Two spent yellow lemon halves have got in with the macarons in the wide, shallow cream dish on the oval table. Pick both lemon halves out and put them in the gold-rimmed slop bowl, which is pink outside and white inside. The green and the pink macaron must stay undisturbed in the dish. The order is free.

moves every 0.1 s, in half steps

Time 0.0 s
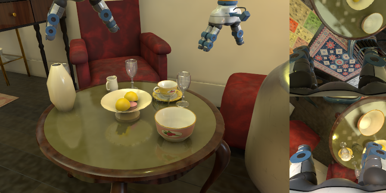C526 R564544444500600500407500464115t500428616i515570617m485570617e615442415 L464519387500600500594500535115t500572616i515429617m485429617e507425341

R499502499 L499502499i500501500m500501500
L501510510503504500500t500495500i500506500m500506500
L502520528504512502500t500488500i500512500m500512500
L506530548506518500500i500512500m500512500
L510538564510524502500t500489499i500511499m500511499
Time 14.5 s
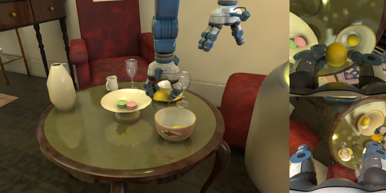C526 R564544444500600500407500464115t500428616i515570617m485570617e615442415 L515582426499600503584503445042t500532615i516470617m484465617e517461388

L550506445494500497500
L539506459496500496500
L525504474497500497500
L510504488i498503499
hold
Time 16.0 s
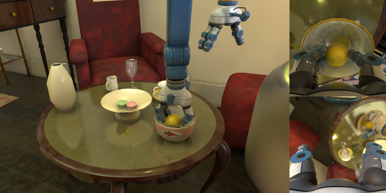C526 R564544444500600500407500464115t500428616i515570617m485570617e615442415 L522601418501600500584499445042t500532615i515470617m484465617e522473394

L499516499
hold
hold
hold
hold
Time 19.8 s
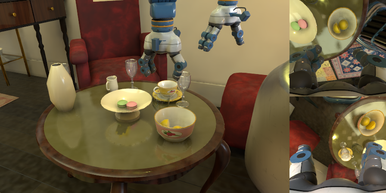C526 R564544444500600500407500464115t500428616i515570617m485570617e615442415 L511556412500600500583500445067t500545616i515456617m484456617e516437370

done
